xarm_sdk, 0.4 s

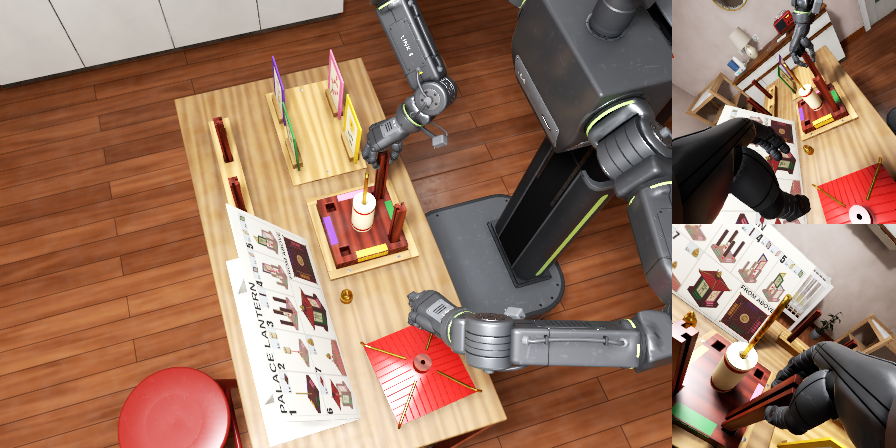R 419 -34 186, 2 5 -100, 100 -7 1, 16, tips 13 22 104, 20 50 105, 5 52 106, -8 36 47, -18 35 42. L 462 350 283, 0 0 -100, -37 93 0, 49, tips 13 -8 104, 20 -71 106, 5 -70 105, -8 -34 56, -18 -33 50. Base. Camera 718 598 1296, -13 -42 -90, -96 28 1
right.set_servo_cartesian([418.9, -33.5, 186.0, 179.2, -3.1, 86.3])
right.set_gripper_position(170)
right.move_thumb(13.1, 22.0, 104.5)
right.move_index(20.3, 49.6, 105.2)
right.move_middle(5.2, 52.0, 105.5)
right.move_ring(-8.5, 35.9, 46.7)
right.move_little(-18.0, 34.6, 42.5)
left.set_servo_cartesian([461.8, 350.5, 283.2, 179.9, 0.1, -158.4])
left.set_gripper_position(520)
left.move_thumb(12.8, -8.5, 104.5)
left.move_index(19.6, -70.7, 105.5)
left.move_middle(5.4, -70.2, 105.3)
left.move_ring(-8.2, -33.5, 55.9)
left.move_little(-17.7, -32.5, 50.5)
base.move(0.0, 0.0, 0.0)

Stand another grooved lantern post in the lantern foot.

right.set_servo_cartesian([419.1, -33.0, 179.3, 179.5, -0.1, 85.3])
right.set_gripper_position(13)
right.move_thumb(14.9, 31.4, 102.3)
right.move_index(18.9, 43.2, 103.4)
right.move_middle(5.1, 49.9, 104.8)
right.move_ring(-8.6, 36.1, 46.3)
right.move_little(-17.5, 34.1, 42.9)
left.set_servo_cartesian([461.9, 350.6, 283.0, 179.9, 0.0, -158.4])
left.set_gripper_position(523)
left.move_thumb(12.9, -8.5, 104.5)
left.move_index(19.6, -70.9, 105.5)
left.move_middle(5.5, -69.5, 105.3)
left.move_ring(-8.3, -33.7, 55.7)
left.move_little(-17.5, -32.5, 50.6)
base.move(-0.1, -0.1, 0.0)
